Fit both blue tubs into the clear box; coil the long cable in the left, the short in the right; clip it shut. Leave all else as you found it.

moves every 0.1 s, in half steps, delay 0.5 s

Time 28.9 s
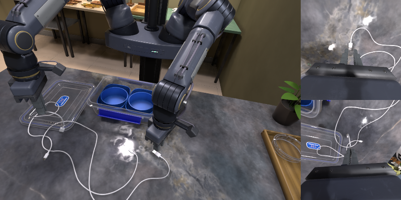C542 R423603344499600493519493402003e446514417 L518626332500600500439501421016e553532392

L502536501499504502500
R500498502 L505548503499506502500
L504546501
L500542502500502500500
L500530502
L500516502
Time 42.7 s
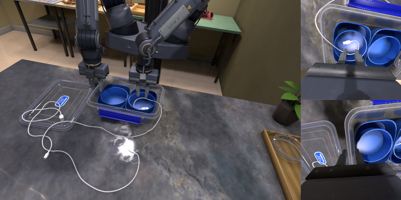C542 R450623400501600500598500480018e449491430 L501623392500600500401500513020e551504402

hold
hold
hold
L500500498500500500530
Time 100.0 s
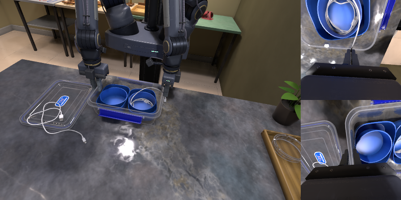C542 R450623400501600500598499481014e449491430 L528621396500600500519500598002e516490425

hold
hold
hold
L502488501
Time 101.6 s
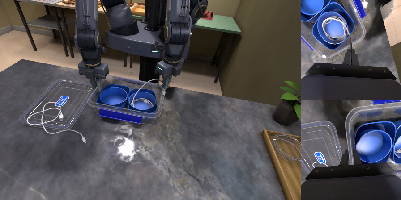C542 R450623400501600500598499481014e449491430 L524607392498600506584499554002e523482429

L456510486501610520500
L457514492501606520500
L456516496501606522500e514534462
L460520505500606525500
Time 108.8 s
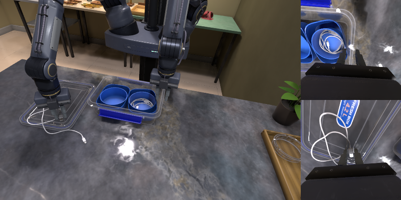C542 R419637369500600500594500534021e427519420 L523620386500600500598500481028e527489418

hold
hold
R500502502500500500479 L500498502500500500472
hold
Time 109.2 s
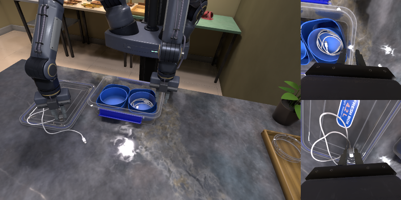C542 R419637369500600500594500534021e427519420 L523623386500600500598500481028e527492416

hold
hold
hold
hold
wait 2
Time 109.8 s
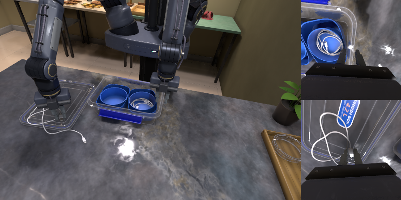C542 R418637368500600500594500534015e427519420 L523623386500600500598500481019e527492416

R506484507
R511466510
R517444510
R519430512500496500500
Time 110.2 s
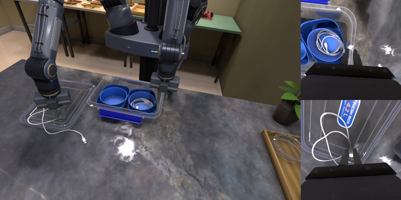C542 R418637368500600500594500534014e427519420 L523623386500600500598500481014e527492416

R526422514500466500500
R534418521500434500500
R546426528500412502500
R557438534500402502500
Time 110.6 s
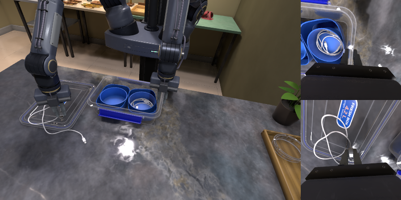C542 R420631370500600499594500534014e428513422 L523623386500600500598500481014e527491416

R569456541502396501500
R579472547502396500500
R584486550500398500500
R584496550500398500500
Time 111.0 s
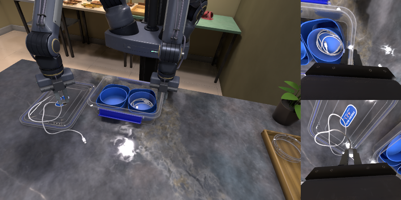C542 R427614374500600499572501569014e428500430 L523623386500600500598500481014e527491416

R586500550500398500500
R583504548500400500500
R574518544500398500500
R560536537500400500500
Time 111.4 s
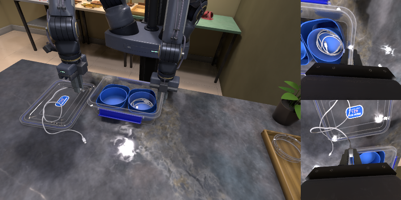C542 R443608383500600499504501600014e429492435 L523623386500600500598500481014e527492416

R541556525502406500500
R519568512500420500500
R507572504500450500500
R502564501
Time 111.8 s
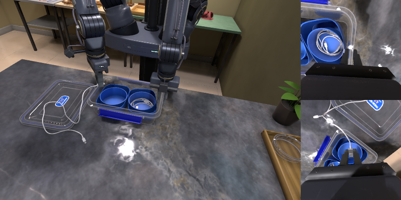C542 R460610393500600499434500575014e431491435 L523623386500600500598500481014e527492416

R500552502
R499538502498508500500
R501536506498548500500e535514484
R504536509500590500500e556506483
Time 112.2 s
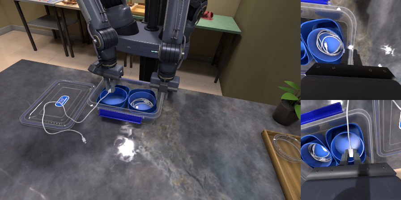C542 R466623396500600500404500527014e432501427 L523623386500600500598500481014e527491416

R509526510500610500500
R510512508500612500500
R510504508500614500500
R512502506500616500500
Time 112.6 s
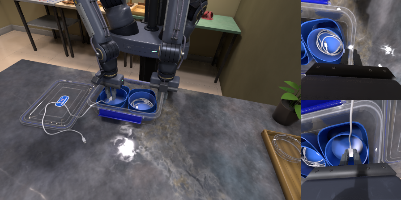C542 R466633397500600500408500539014e436507422 L523623386500600500598500481014e527492416

R513500501500614498500
R512500499500614498500
R512500497500616500500
R511500495500614500500
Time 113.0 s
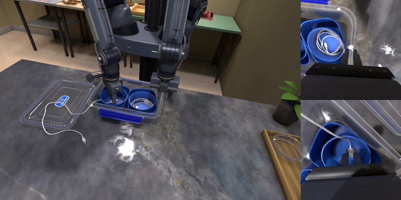C542 R468637398500600500467500594014e449506421 L523623386500600500598500481014e527492416

R509500494500614500500
R506500492500612500500
R504500491500612500500
R502500491500612498500
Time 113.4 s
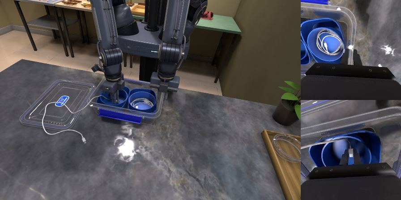C542 R470637398500600500549500587014e459504421 L523623386500600500598500481014e527492416

R500500490500612498500
R496500491500612500500
R494500491500614500500
R492500494500612500500
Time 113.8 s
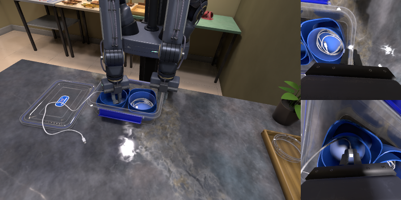C542 R472637396499600500598501521014e468505422 L523623386500600500598500481014e527492416

R491500496500612500500
R491500498500614500500
R490500500500612500500
R488500501498614500500
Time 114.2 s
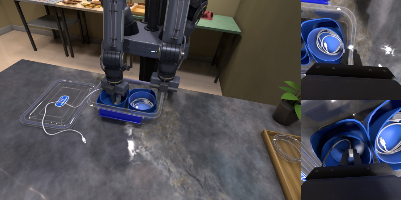C542 R471637393500600500580500441014e475506423 L523623386500600500598500481014e527492416

R489500505498612500500e539518507
R489500507500612500500e539520507
R490500509500614500500e537520508
R492500510500610500500e535520508
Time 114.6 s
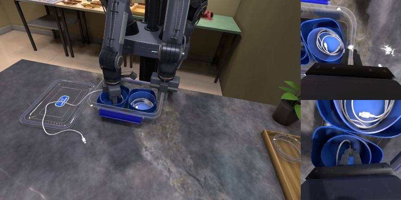C542 R469637392500600500508500400014e483508424 L523623386500600500598500481014e527492416

R495500514500614500500e537520510
R497500513500614500500e538522512
R499500513498612500500e533524511
R499500515500608500500e531520511
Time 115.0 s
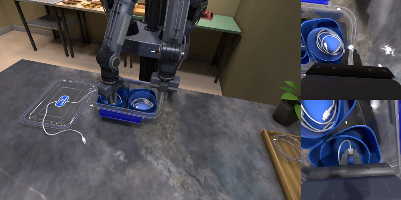C542 R467637393500600500432500427014e491511426 L523623386500600500598500481014e527492416

R500500510500564500500e518514506
R501500504500522500500e504506501
hold
hold
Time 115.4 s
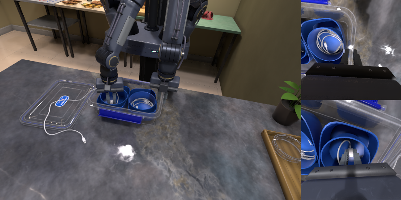C542 R466637395500600500400500503014e499515429 L523623386500600500598500481014e527492416

R500500502500500500510
hold
hold
hold
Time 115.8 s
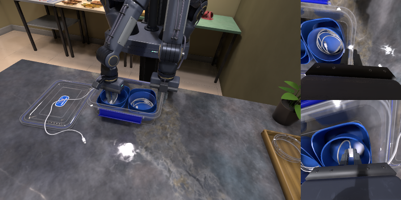C542 R466637396500600500405500532014e501516430 L523623386500600500598500481014e527492416

hold
hold
R499496502
R499482502
R502464500
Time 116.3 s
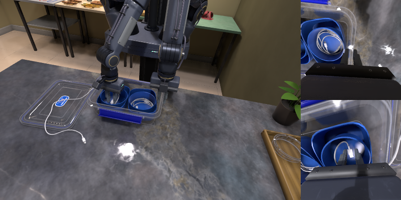C542 R466637396500600500405500532024e501516430 L523623386500600500598500481014e527492416

R509440486
R515422476500492500500
R512424481500452500500e502456526
R504438493500410500500e484450520
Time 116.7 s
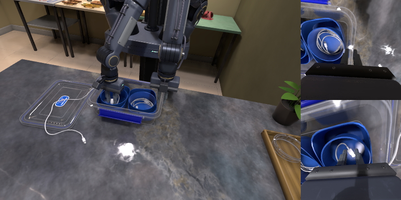C542 R466637396500600500405499532024e501515430 L523623386499600500598500481014e527491416

R500460502500392500500e469454509
R499476502500388500500
R499488502500386500500
R499496502500386500500
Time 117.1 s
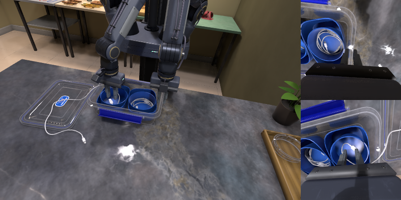C542 R469623393500600500403500525024e503507436 L523623386499600500598500481014e527491416

R500498502500386500500
R500498502500388500500
R500498502500386500500
R499498502500386500500
